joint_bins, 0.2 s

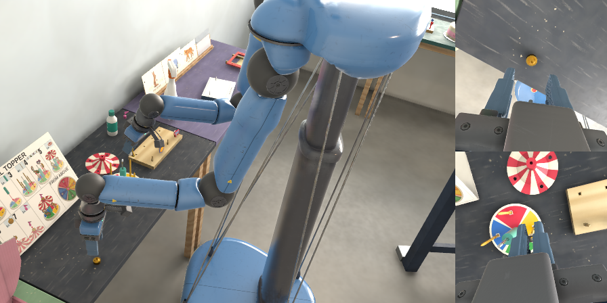R joints -27 1 104 -17 -89 47, 479 -84 144, 36 -14 -92, -37 -93 -1, 10. L joints 12 8 89 2 -96 -6, 482 291 92, 2 -3 -100, 9 -100 3, 46. Torso joints 721. Base. Camera 162 1113 1141, -1 -78 -62, -99 -8 12

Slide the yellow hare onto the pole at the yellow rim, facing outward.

127 127 126 127 135 121 18 128 128 128 128 128 128 124 128 128 128 128
